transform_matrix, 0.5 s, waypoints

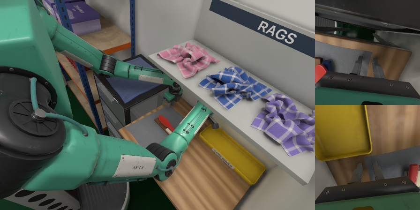R 678 -132 819, 0 0 -100, -98 -19 0, 30. L 639 71 818, -1 0 -100, 98 20 0, 29. Base. Camera 188 -430 1575, 38 54 -76, 87 -48 9
right matrix: 0.189 -0.982 0.000 0.678 -0.982 -0.189 -0.001 -0.132 0.001 0.000 -1.000 0.819; gripper: 0.030
left matrix: -0.196 0.981 -0.005 0.639 0.981 0.196 0.003 0.071 0.004 -0.004 -1.000 0.818; gripper: 0.029
base: 0.000 0.000 0.000

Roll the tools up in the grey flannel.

right matrix: 0.189 -0.982 0.004 0.678 -0.982 -0.189 -0.001 -0.132 0.002 -0.004 -1.000 0.811; gripper: 0.025
left matrix: -0.196 0.981 -0.005 0.638 0.981 0.196 0.003 0.071 0.004 -0.004 -1.000 0.810; gripper: 0.025
